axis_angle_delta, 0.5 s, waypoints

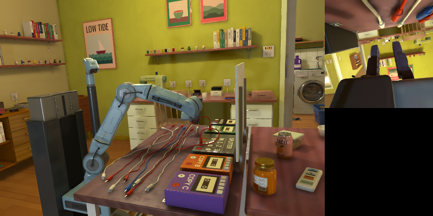R 544 300 59, -7 80 -60, -100 -9 -1, 23. Base. Camera 853 -972 392, -37 91 -19, 93 36 -7

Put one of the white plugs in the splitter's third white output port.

position: -0.1 0.3 -1.1; rotation: 0.86 0.45 -0.25 1.9
